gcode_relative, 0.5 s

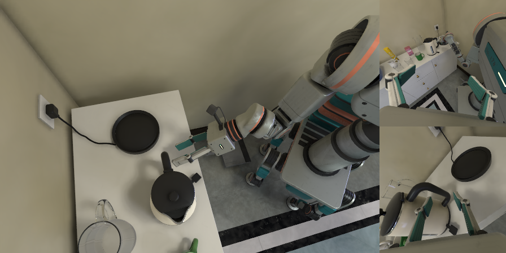R 498 -576 928, 59 -59 -56, -80 -34 -49, 64. L 319 97 1237, 18 -83 -52, -96 -2 -30, 144. Camera 693 -473 1621, -39 -16 -91, -51 86 6

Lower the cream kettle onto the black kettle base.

T1 G91 G1 X12.2 Y-12.0 Z-8.1
